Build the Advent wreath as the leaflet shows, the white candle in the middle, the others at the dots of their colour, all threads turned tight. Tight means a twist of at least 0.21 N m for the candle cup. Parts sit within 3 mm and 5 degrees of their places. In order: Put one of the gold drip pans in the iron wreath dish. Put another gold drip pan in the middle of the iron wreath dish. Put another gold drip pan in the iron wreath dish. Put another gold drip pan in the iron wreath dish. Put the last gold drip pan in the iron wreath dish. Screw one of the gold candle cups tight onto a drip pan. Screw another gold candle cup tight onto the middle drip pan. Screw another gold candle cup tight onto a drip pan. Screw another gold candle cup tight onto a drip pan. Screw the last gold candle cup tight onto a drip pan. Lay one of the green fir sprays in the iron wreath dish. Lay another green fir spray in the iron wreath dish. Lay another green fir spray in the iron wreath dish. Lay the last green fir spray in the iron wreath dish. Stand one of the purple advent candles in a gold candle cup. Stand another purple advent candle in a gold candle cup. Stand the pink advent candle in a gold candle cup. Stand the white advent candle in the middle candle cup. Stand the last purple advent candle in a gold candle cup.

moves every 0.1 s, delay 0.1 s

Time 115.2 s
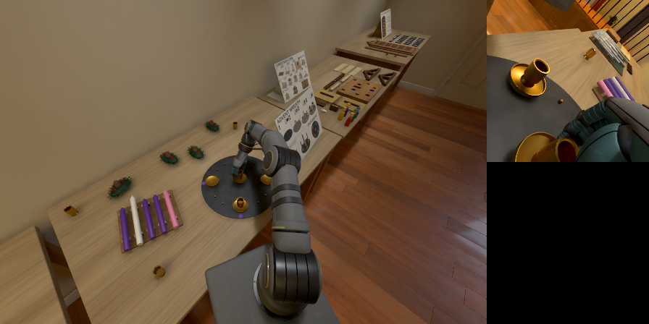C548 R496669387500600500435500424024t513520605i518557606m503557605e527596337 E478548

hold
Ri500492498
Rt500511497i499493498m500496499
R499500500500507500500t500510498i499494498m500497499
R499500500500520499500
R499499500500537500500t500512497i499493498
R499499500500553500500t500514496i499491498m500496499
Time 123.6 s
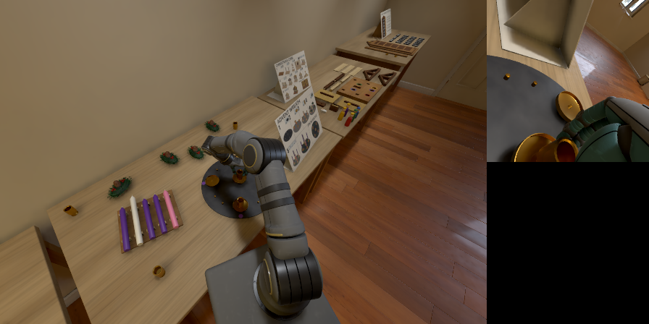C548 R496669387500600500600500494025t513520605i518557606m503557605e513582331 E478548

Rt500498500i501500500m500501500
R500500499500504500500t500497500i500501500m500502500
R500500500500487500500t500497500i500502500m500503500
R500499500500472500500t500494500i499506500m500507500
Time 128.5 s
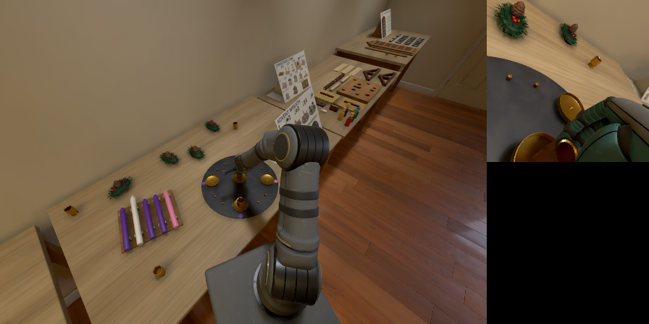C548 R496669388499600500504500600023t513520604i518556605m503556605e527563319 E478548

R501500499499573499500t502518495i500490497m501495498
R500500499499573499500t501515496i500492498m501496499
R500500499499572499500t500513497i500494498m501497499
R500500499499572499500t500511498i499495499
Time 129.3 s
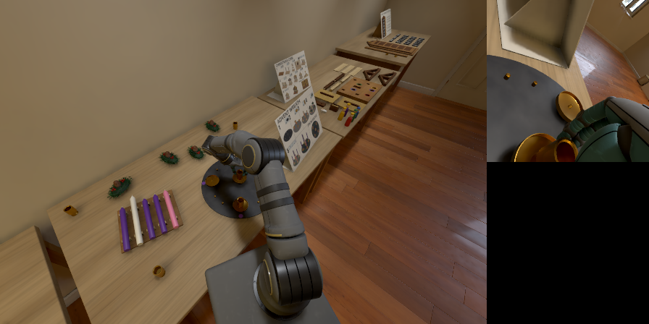C548 R496669387500600500600500494025t513520605i518558605m503557606e511584332 E478548

R500499499500512500500t500498500i500501500m500501500
R500499500500496500500t500498500i500501500m500502500
R500500500500480500500t500497500i499502500m500503500
R500500500500463500500t500495500i499506500m500507500
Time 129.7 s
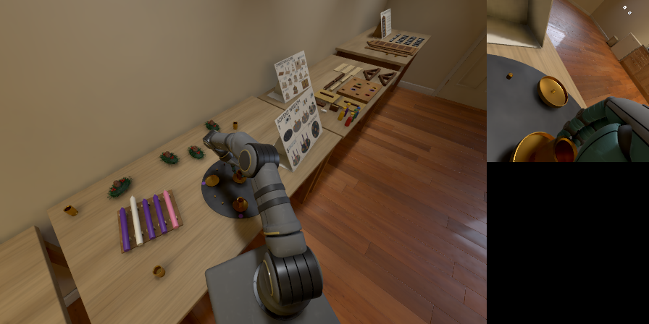C548 R496669387500600500596500472029t513518605i519560605m503558605e510589333 E478548

R500499500500447500500t500496500i499507500
R501499500500436500500i500504500m500504500
R501499499500430500500t499500500i500501500
R500499499500428500500i500499500
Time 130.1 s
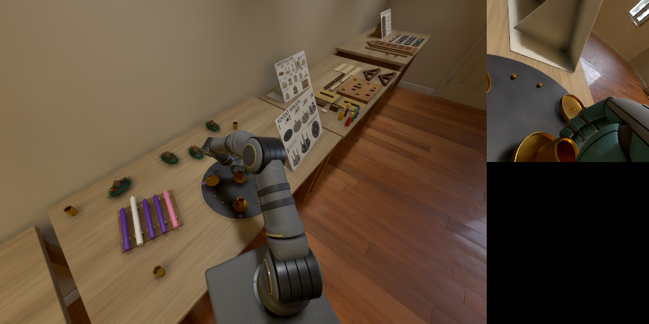C548 R496669388500600500598500520039t513514605i518566605m503565605e513579329 E478548

R500499499500428500500
R500499498500428500500
R500500498500428500500
R500500498499427501500e530483484
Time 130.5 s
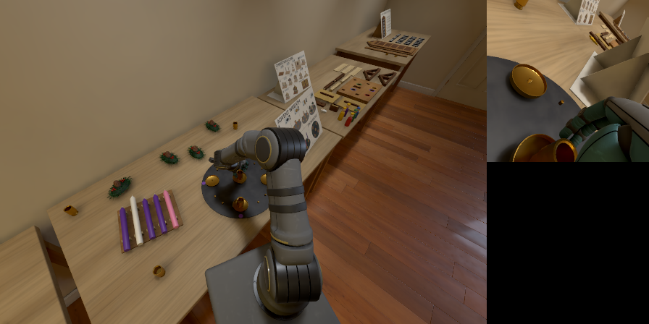C548 R496669388500600501555499583038t512514605i518565605m503565605e520567322 E478548

R500500498499427501500
R501500498499427501500
R501500498499427500500
R502500499500428500500
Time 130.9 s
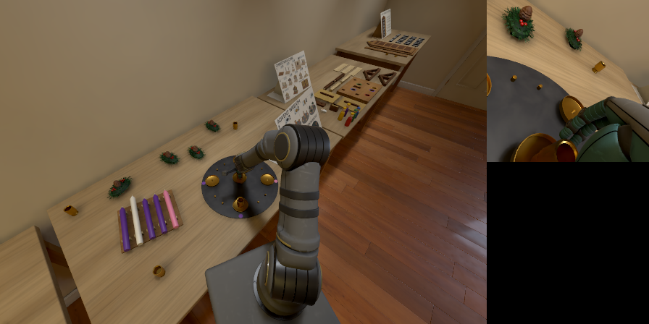C548 R495669388500600500479500598038t512514605i518565605m503565605e530563318 E478548

R502500500500428501500e524522516
R503499501500428501500
R503499502500428501500
R503500502500427501500
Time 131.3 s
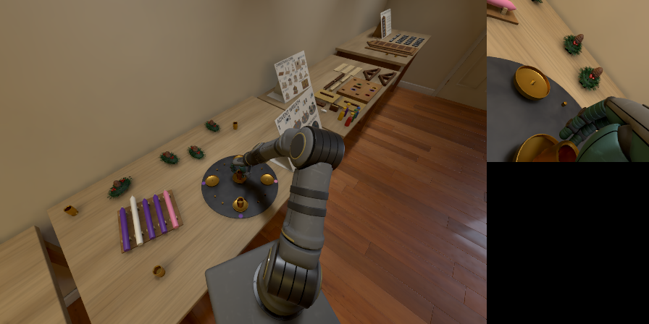C548 R495669387500600500415500553038t512514605i518565605m503565605e538568322 E478548

R503500502500428500500
R503501502499428500500
R502500502499428500500
R502501501499437500500t500506500i500494500m500494500
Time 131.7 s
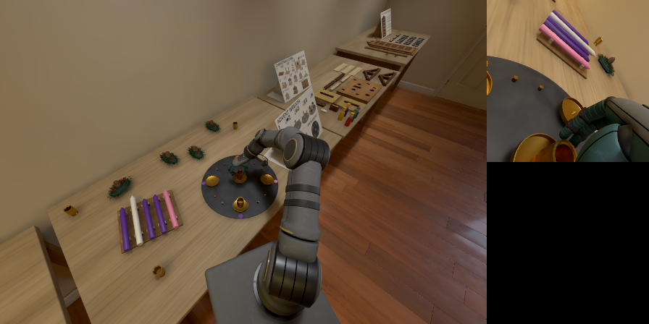C548 R496669387500600501403500476038t512514605i518565605m503565605e537581331 E478548

R501500501500454500500t500511500i500489500m500489500
R500500500500472500500t501507499i500495499m500497499
Rt501516496i499491497m500496498
R499500501t502525491i499486495m500494497
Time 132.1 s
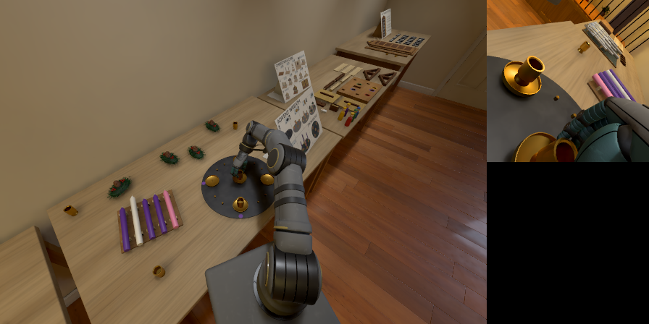C548 R496669387500600500432500427026t513519605i518558606m503558606e529595337 E478548

Rt502527490i499485495m500493497
Rt502527490i500484495m501492498
Rt501526490
R498499500500503500500m501491497
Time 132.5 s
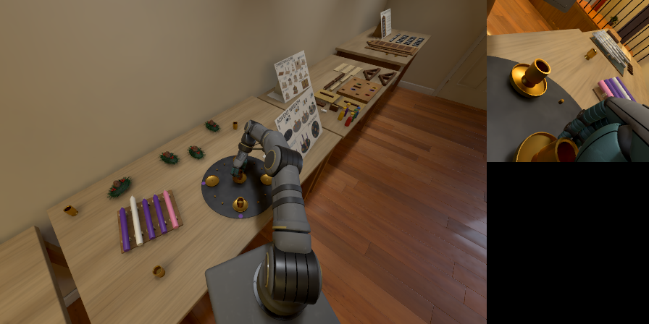C548 R496669387500600500436500423023t514522604i518557604m503558604e528597337 E478548

R498499500500514500500
R498500500500529500500
R498499500500546500500
R498499500500559500500
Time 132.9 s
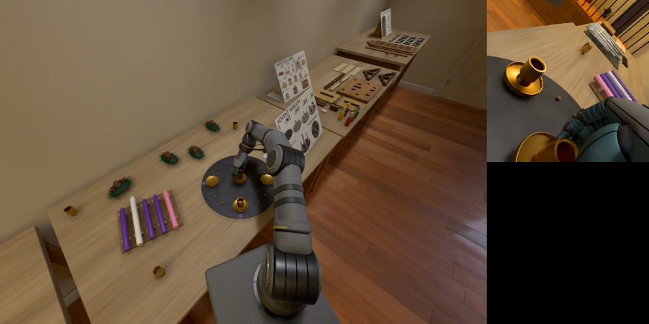C548 R496669387500600500427500431023t513521604i519557604m504558604e530594337 E478548

R498499500500568500500
R499499500500572500500
R499499501500573500500
R500499501500573500500
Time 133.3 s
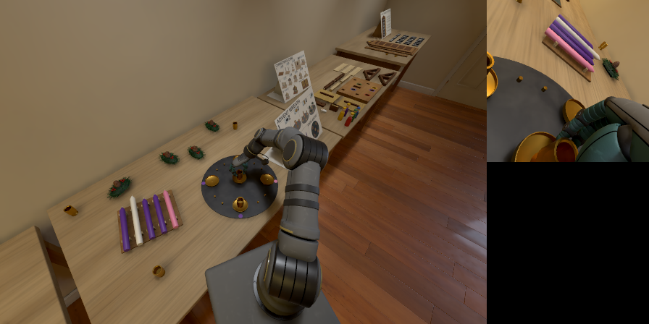C548 R496669387500600500400500491023t513521604i519556604m504557604e538579329 E478548

R500499501500573500500
R500499501500573500500
R501500501500573500500t504528490i498487496m500493498
R501500501500572500500e466481487
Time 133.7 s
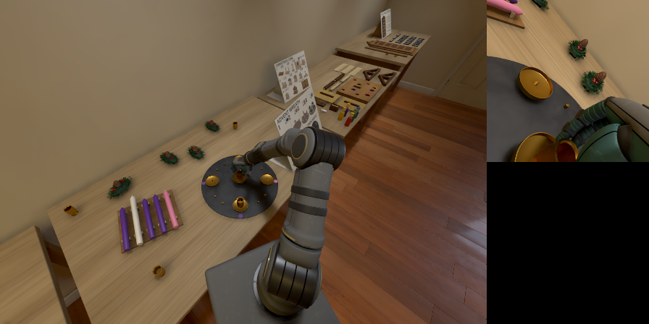C548 R495669387500600499423500564023t511521604i519555604m504557604e538567321 E478548

R502499501501567499500
R502499500500560499500
R502500500500549499500e473499500
R502500500500541499500
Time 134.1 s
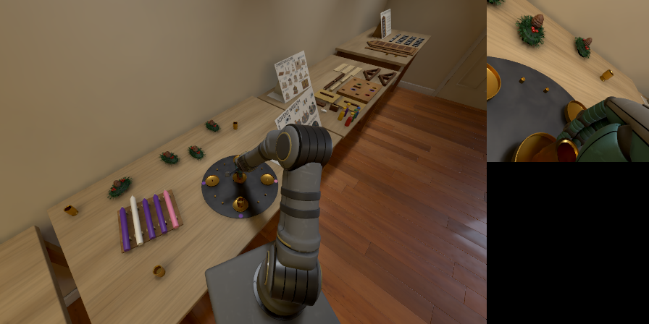C548 R496669387499600500487500599023t512521604i518556605m503558605e528562318 E478548

R502500499500535499500i499485495m501491497
R502500499500532499500
R502500499499531499500
R502500499499530500500
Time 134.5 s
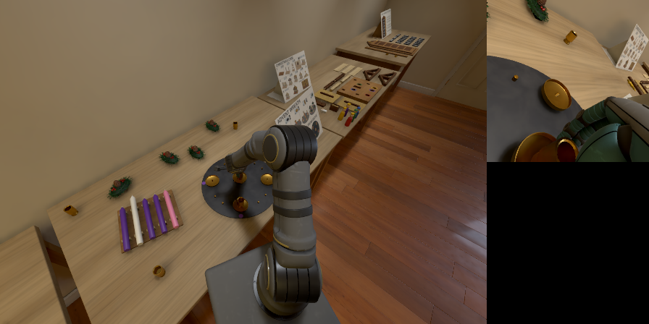C548 R496669387500600500528500596023t512522604i518557605m503558605e523564319 E478548

R502500499499530500500
R502500499500531500500
R502500499500531500500
R502500499500530500500
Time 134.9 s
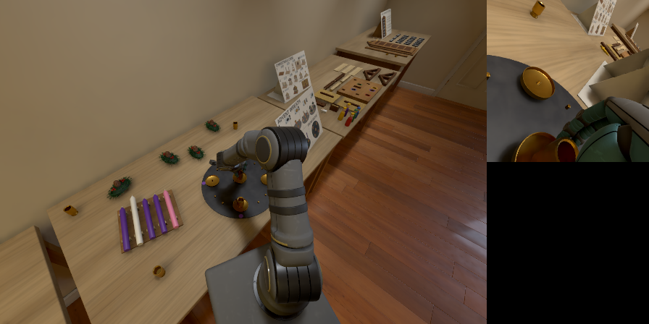C548 R496669387500600500558500582023t511522604i519557605m504558605e519567321 E478548

R502500499500525500500t507526490m500490496
R502500498500519500500
R502500498499514500500
R501499499500500500500
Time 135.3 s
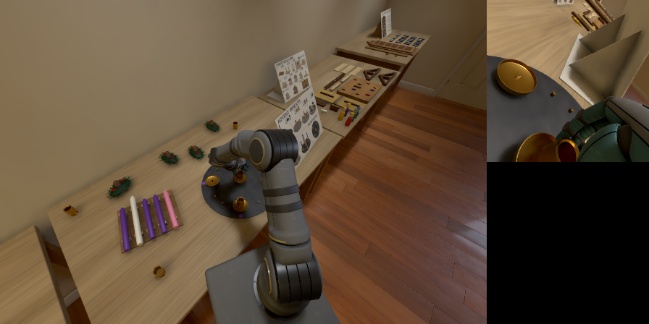C548 R496669387500600500578500562023t509522604i519557605m504559605e516570324 E478548

hold
Rt510526490i498484494
hold
hold
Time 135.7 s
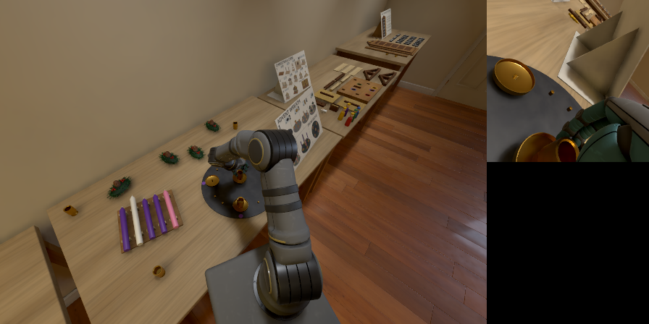C548 R496669387500600500578500562023t510522604i519557605m504559605e516570324 E478548

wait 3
Rt510526490
hold
R501499500500500500500t506515496i498491498m500494498
R501499500500498500500t500501500i500499500m500499500
R501499500500497500500t500499500i500501500m500501500
R501499500500496501500t500499500i500501500m500502500
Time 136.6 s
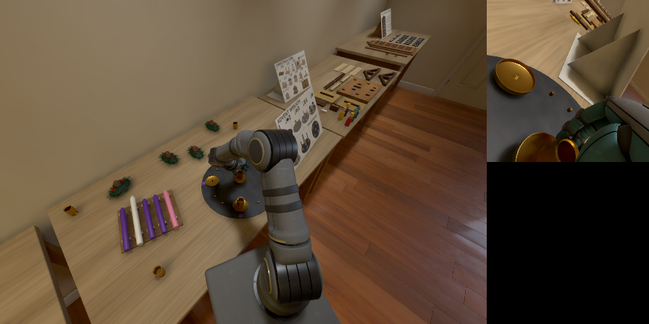C548 R496669387500600500577500564025t510521604i520558605m504559605e516570324 E478548

R500500500500496501500t500499500i500502500m500502500
Rt500498500i500502500m500503500
Rt501491500i499507500m500506500
Rt502493500i499508500m500504500
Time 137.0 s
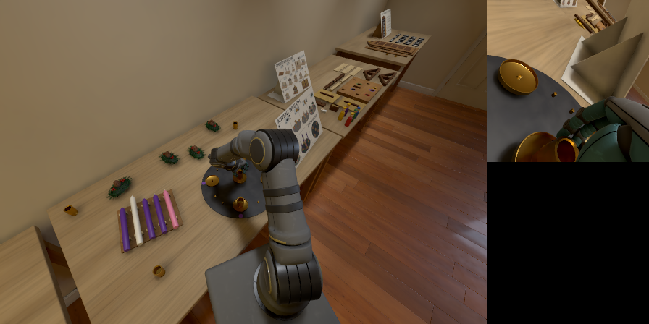C548 R496669387499600500575500566030t510519604i520561605m503562605e517569324 E478548

Ri498506500
Ri499501500
R500498500t501498500i499500500m500502500
R500489500t501496500i499502500m500504500
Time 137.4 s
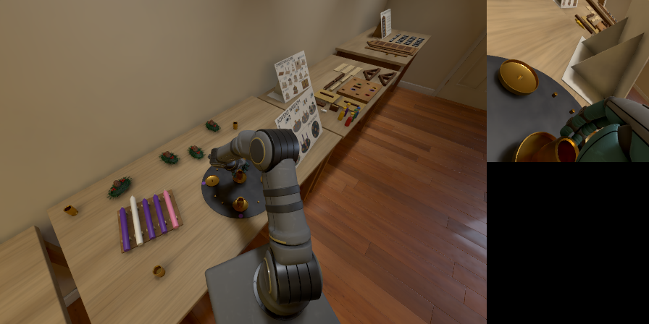C548 R496669387499600500575500567041t512513604i518567605m503565605e517569324 E478548

R498478498500499500500m500504500
R484474487500491500500
R467477472500482500500
R452485457500473500500
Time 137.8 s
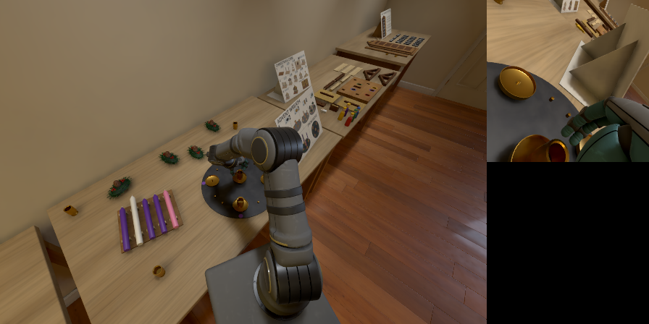C548 R493663385499600500572500570047t513509604i517569605m503569605e517567321 E478548

R445492446500469500500
R444498439500467499500
R446501435500467500500
R448504432499467500500
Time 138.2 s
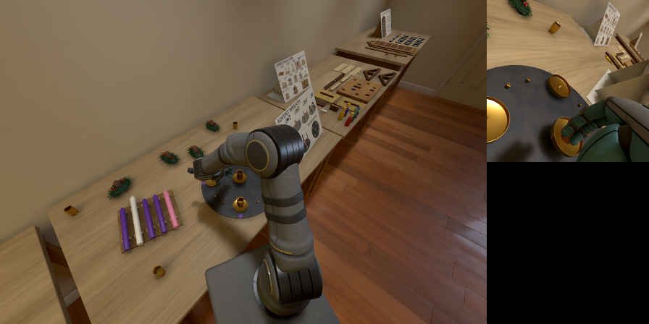C548 R476660369500600501545499589047t513509604i517569605m503569605e514560313 E478548

R451506430499468500500
R453507429499468500500
R454508428499469500500
R456508428499470500500
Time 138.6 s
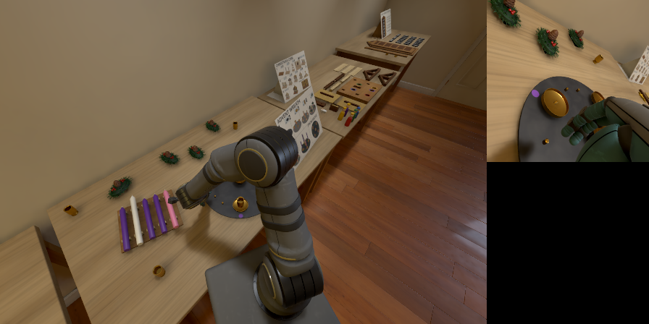C548 R460662347500600500511500599047t513509604i517569605m503569605e510556306 E478548

R457508427500471500500
R459509426500472500500
R459509425500472500500
R460509425499472500500e473511498
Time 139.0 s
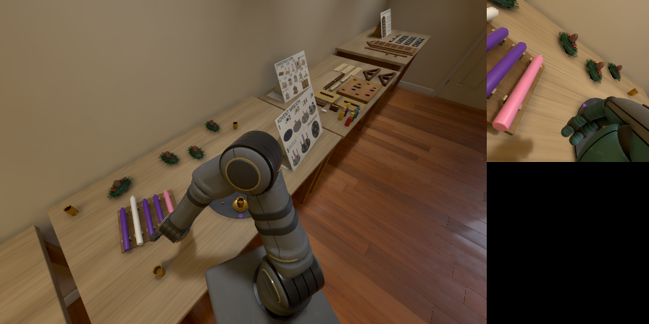C548 R446665324500600501480499598047t513509604i517569605m503569605e504556303 E478548

R460509426499473500500e471514498
R463509431499475500500e471516498
R466508438499478501500
R472508450499482501500
